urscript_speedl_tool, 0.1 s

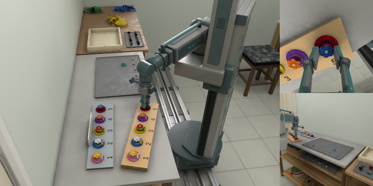R 27 881 1092, 0 100 0, 55 0 83, 32. Base. Camera 944, 0 59 80, 100 0 0

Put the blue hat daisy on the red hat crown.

speedl(in_tool([0.000, 0.000, 0.000, 0.00, 0.00, 0.00]), a=5)
rq_move(142)
set_base([0.000, 0.000, 0.00])
